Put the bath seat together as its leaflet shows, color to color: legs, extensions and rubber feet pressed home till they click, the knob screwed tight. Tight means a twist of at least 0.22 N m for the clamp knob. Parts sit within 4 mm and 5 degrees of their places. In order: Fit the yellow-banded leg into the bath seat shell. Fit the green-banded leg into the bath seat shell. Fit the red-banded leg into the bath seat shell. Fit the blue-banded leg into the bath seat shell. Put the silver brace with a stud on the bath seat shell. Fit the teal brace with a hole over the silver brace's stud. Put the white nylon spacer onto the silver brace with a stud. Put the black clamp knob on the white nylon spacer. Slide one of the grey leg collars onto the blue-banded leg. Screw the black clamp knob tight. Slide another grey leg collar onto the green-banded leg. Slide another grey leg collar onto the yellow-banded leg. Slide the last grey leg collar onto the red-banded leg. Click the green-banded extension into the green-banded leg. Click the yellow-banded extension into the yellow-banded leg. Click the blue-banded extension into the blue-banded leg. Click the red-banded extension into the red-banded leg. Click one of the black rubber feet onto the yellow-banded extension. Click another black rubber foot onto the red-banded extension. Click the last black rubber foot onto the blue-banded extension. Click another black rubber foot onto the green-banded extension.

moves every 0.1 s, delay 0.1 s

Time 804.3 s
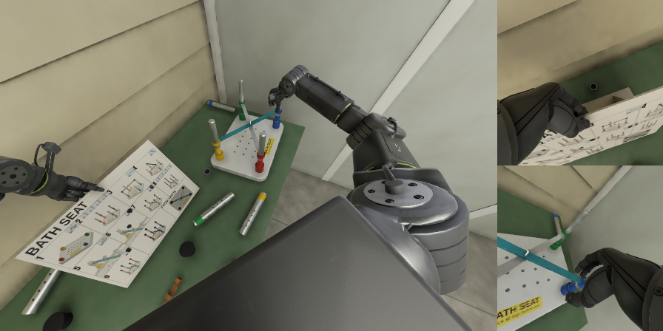C556 R535615410504600505466497594037t513514605i520564606m505564605r491534555l482533550e586575326 L393614311556581515582447477000t512472604i520463604m505461604r492466548l482466544e382555222

L507499516500496500500r499499499l500499499
hold
hold
hold
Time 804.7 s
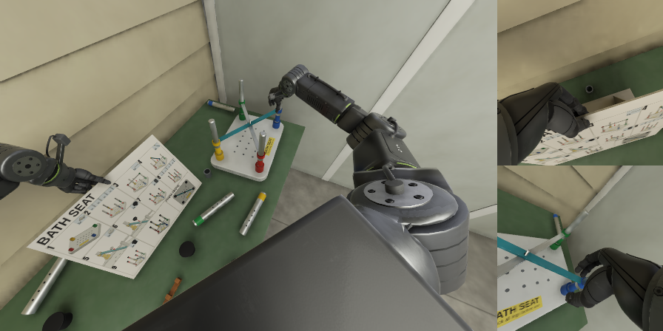C556 R535615410504600505466497594037t513514605i520564606m505564605r491534555l482533550e586575326 L394614314556581516583447480000t512472604i520463604m505461604r491465548l482465543e383555226

Lt505475489m498511493r500499499
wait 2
L501500501500496500500
L501500502500491500500
L502500505500484500500
